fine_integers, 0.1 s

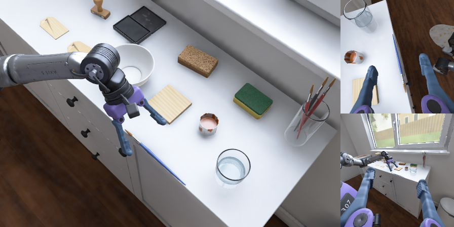R 426 -99 1117, 13 99 -7, 92 -15 -36, 100. L 437 433 890, 41 -42 -81, -71 -70 0, 100. Camera 473 62 1638, 3 50 -87, 100 -3 2
42631,-9937,111733,-14973,-8889,-10027,10000,43718,43343,88954,25627,-10653,8371,10000

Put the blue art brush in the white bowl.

42622,-9936,111738,-14972,-8889,-10027,10000,43772,43283,88937,25686,-10674,8298,10000
